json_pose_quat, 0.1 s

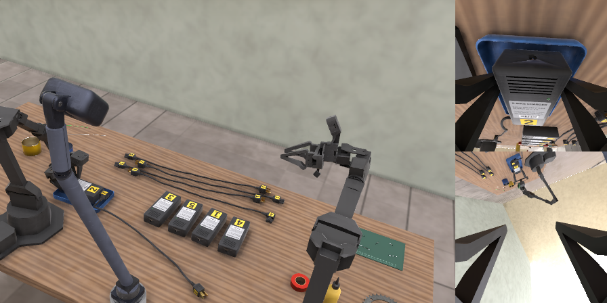R 393 -243 419, -24 96 -17, -93 -18 31, 66. L 252 482 33, 3 -29 -96, 99 16 -2, 65. Camera -580 -531 1072, 75 36 -56, 50 -86 10
{"right": {"position": [0.393, -0.243, 0.419], "rotation": [0.312, -0.520, 0.560, 0.564], "gripper": 0.066}, "left": {"position": [0.252, 0.482, 0.033], "rotation": [0.108, 0.641, 0.753, -0.103], "gripper": 0.065}}

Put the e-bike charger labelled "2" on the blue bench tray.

{"left": {"position": [0.252, 0.481, 0.027], "rotation": [0.108, 0.642, 0.752, -0.104], "gripper": 0.059}}
